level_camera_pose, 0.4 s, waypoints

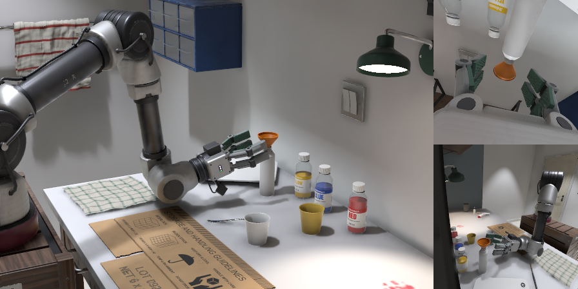R 94 526 1619, 88 -27 38, -40 -1 92, 82. Camera 667, 0 31 95, 100 1 0
R523632655588473538460499592082

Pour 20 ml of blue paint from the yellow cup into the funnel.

R515631641596485525471450582082
